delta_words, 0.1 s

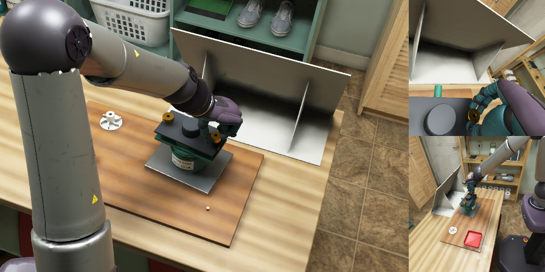R 75 812 754, 0 100 -1, 86 1 51, 18, tips 16 29 124, 24 63 125, 6 62 125, -10 43 56, -22 42 51. Base. Camera 1836, 4 73 68, 100 -6 0

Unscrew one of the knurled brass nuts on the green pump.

R left 1 tipaway 1 ccw 17 close 15t500515496i499492498m500494498r500500500l500500500 B500500500
